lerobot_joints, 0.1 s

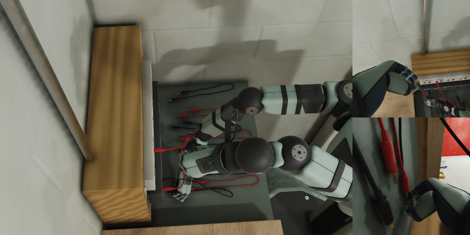R joints 91 7 10 60 -37 -7 -102, 625 -70 0, 56 10 -82, -9 99 6, 2, tips 14 28 89, 15 49 91, 5 37 60, -9 34 53. L joints 154 -1 33 49 30 -62 29, 585 27 587, 4 -61 -79, -92 -33 20, 9, tips 13 -29 105, 18 -50 105, 3 -50 105, -10 -51 102. Torso joints 752. Base. Camera 639 380 1363, -2 -50 -87, -100 6 -1
{"right_j1.pos": 91.0, "right_j2.pos": 6.9, "right_j3.pos": 9.7, "right_j4.pos": 59.5, "right_j5.pos": -37.5, "right_j6.pos": -6.6, "right_j7.pos": -101.8, "right_grip.pos": 3, "right_thumb_x.pos": 13.9, "right_thumb_y.pos": 28.0, "right_thumb_z.pos": 89.2, "right_index_x.pos": 15.4, "right_index_y.pos": 48.6, "right_index_z.pos": 90.6, "right_middle_x.pos": 4.9, "right_middle_y.pos": 36.8, "right_middle_z.pos": 59.8, "right_ring_x.pos": -8.5, "right_ring_y.pos": 34.0, "right_ring_z.pos": 53.1, "left_j1.pos": 153.7, "left_j2.pos": -0.9, "left_j3.pos": 33.4, "left_j4.pos": 49.3, "left_j5.pos": 30.0, "left_j6.pos": -62.4, "left_j7.pos": 29.1, "left_grip.pos": 11, "left_thumb_x.pos": 12.8, "left_thumb_y.pos": -28.8, "left_thumb_z.pos": 104.5, "left_index_x.pos": 17.7, "left_index_y.pos": -50.0, "left_index_z.pos": 105.1, "left_middle_x.pos": 3.5, "left_middle_y.pos": -49.8, "left_middle_z.pos": 105.2, "left_ring_x.pos": -10.5, "left_ring_y.pos": -50.6, "left_ring_z.pos": 102.3, "t1.pos": 751.7, "forward.pos": 0.0, "left.pos": 0.0, "turn_left.pos": 0.0}

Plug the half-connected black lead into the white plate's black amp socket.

{"right_j1.pos": 91.0, "right_j2.pos": 6.9, "right_j3.pos": 9.6, "right_j4.pos": 59.8, "right_j5.pos": -37.4, "right_j6.pos": -6.5, "right_j7.pos": -101.9, "right_grip.pos": 0, "right_thumb_x.pos": 16.0, "right_thumb_y.pos": 36.9, "right_thumb_z.pos": 85.7, "right_index_x.pos": 17.5, "right_index_y.pos": 39.6, "right_index_z.pos": 86.7, "right_middle_x.pos": 4.9, "right_middle_y.pos": 36.8, "right_middle_z.pos": 57.2, "right_ring_x.pos": -8.5, "right_ring_y.pos": 34.0, "right_ring_z.pos": 51.1, "left_j1.pos": 153.7, "left_j2.pos": -1.0, "left_j3.pos": 33.4, "left_j4.pos": 49.1, "left_j5.pos": 30.0, "left_j6.pos": -62.5, "left_j7.pos": 29.2, "left_grip.pos": 11, "left_thumb_x.pos": 12.8, "left_thumb_y.pos": -28.4, "left_thumb_z.pos": 104.6, "left_index_x.pos": 17.6, "left_index_y.pos": -50.6, "left_index_z.pos": 105.5, "left_middle_x.pos": 3.5, "left_middle_y.pos": -50.0, "left_middle_z.pos": 105.3, "left_ring_x.pos": -10.5, "left_ring_y.pos": -51.2, "left_ring_z.pos": 102.3, "t1.pos": 751.6, "forward.pos": 0.2, "left.pos": 0.0, "turn_left.pos": 0.0}
